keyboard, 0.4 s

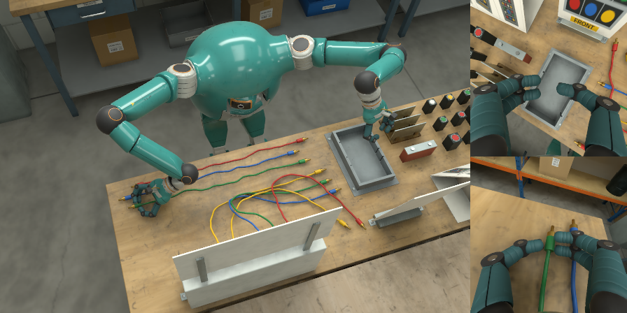R -337 1480 647, -79 56 -24, -44 -24 87, 15, tips 0 -16 130, 12 15 131, -12 15 131. L 492 1298 828, 40 89 -23, -72 15 -68, 22, tips 0 20 130, 12 -19 131, -12 -19 131. Base. Camera 2390, 0 87 50, 100 0 0

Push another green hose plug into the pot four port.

R> r1 x10 thumb 0 1 0 index 0 -7 0 middle 0 -3 -1
